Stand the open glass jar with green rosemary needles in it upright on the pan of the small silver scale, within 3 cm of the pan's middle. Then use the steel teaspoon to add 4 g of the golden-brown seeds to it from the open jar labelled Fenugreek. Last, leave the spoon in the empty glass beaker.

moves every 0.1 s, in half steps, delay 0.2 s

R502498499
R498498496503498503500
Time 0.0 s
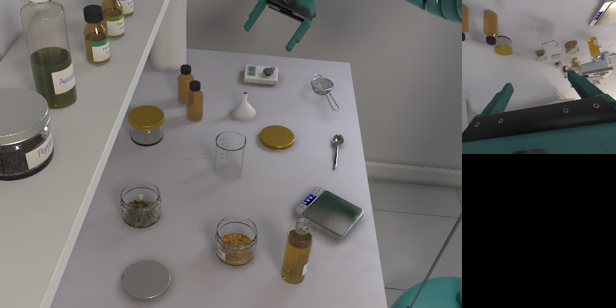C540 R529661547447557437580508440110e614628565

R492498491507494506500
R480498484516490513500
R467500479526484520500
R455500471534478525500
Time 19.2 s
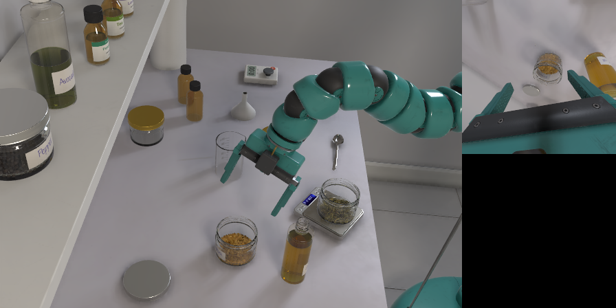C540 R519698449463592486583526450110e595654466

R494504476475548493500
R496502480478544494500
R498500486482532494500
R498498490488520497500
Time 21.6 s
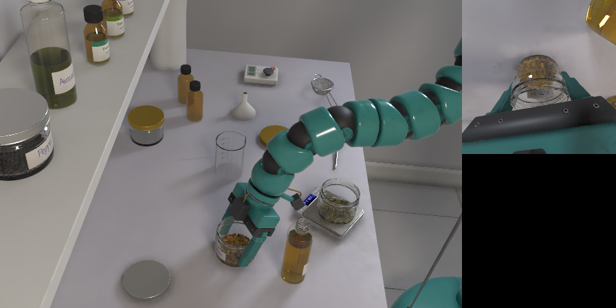C540 R512724439465592482544500410084e588656464

hold
hold
hold
R502490499
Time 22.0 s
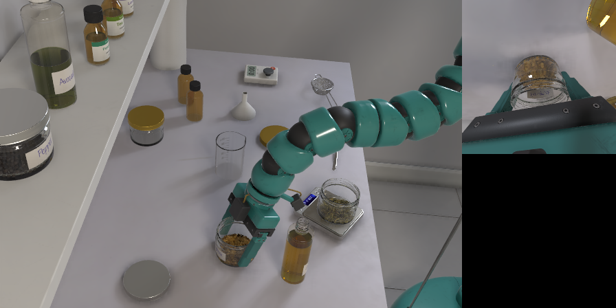C540 R512724439465592483544500410084e588656464

R502478499501500502500
R499456498507500506500
R500436496515498509500
R498412494523498514500
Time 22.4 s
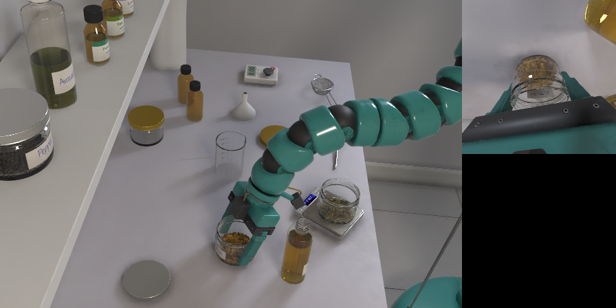C540 R512722439465592483544500410084e589656463

R495400493532498519500
R493392494540500522500
R495388493543500525500
R497384497543498525500
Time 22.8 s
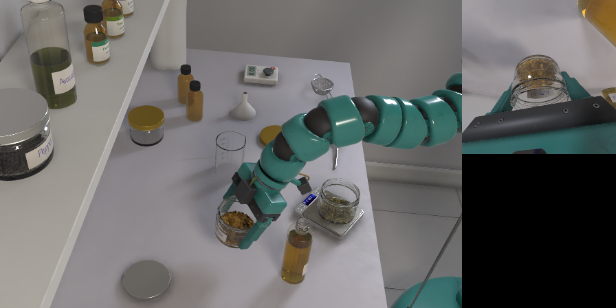C540 R511705438456590496545518413084e594652454

R497384499543498525500
R500384504546500526500
R503386507548500525500
R505396511550502526500
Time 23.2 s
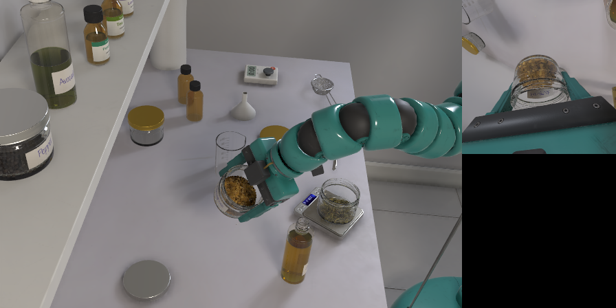C540 R510682438441578522540551424084e598647443

R507412517550502526500
R510432519550502525500
R512448519547504524500
R511466515538504519500
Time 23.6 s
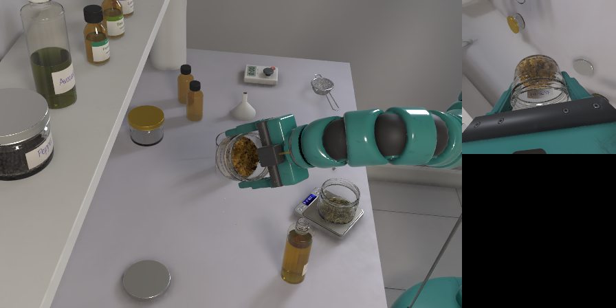C540 R511662440429554545527581448084e602647436

R509480511525502513500
R506492508509500505500
R504504505492498497500
R506518504477498488500
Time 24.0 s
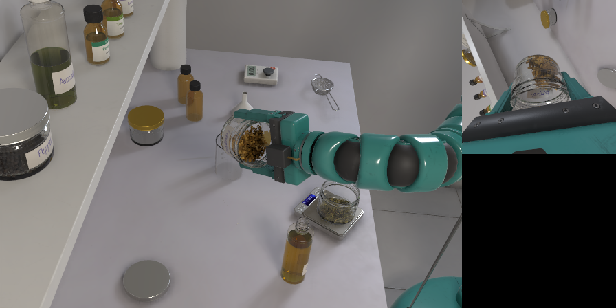C540 R512654443424529558515595472084e605651436

R508530508466498482500
R506550508458498477500
R502566506452496475500
R503584501452496475500
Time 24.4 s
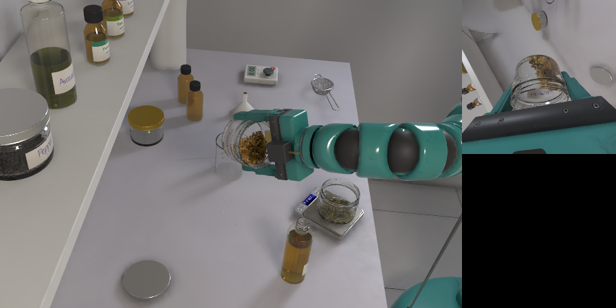C540 R513658445426543552523588459084e605650438

R504594498452498475500
R504604494454498474500
R502608490457498475500
R501608487457498475500
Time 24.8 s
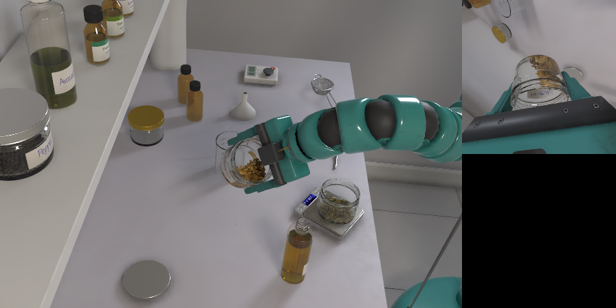C540 R513676445436571530538563432084e603650444

R502606484457500475500
R501604482458500477500
R502598480459500476500
R504586483467498479500
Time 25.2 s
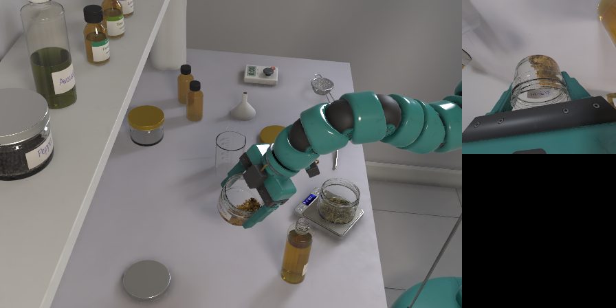C540 R512700443451587505547531417084e597652453

R503570488475498487500
R507550495486500493500
R506532499494500496500
R504516500
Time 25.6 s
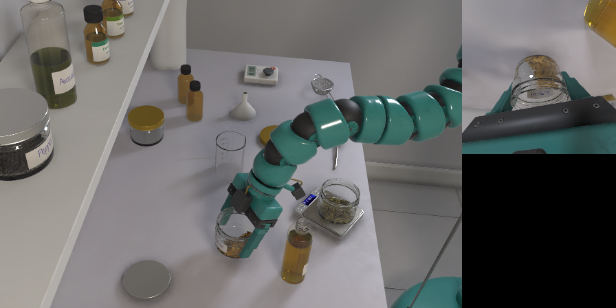C540 R512719439464592483550503414084e589655462

R503508501
R502500499
R502500499
hold
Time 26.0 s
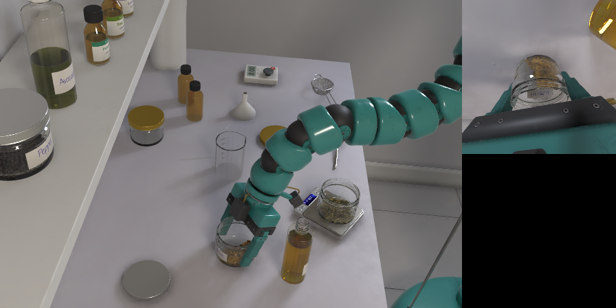C540 R512724439466592480550500414084e588656465

hold
hold
R502496499
hold
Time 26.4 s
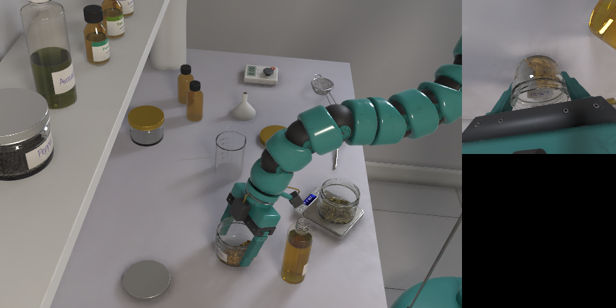C540 R512724439466592480550500414084e588656465

hold
hold
R503498501500500500526
hold
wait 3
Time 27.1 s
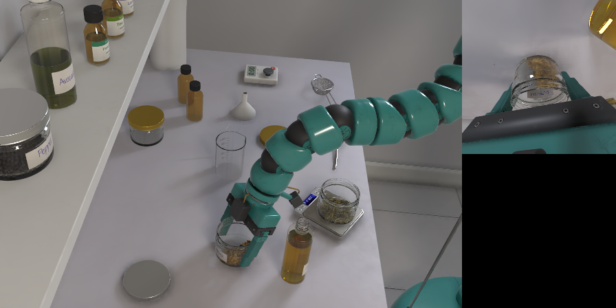C540 R512724439466592480550500414092e588656465

R503490501
R505478502
R508454503
R513432505500498500500
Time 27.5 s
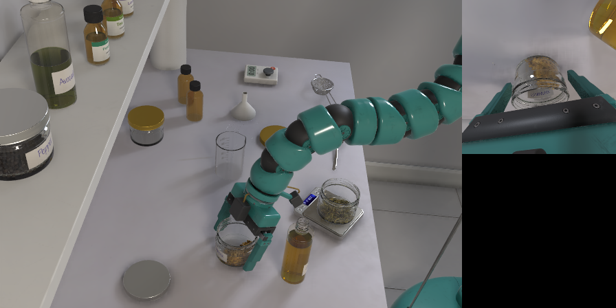C540 R512724439466592480550500414110e588656465

R511418515504490500500
R506418525511480500500
R499424538517468499500
R493432551522456501500
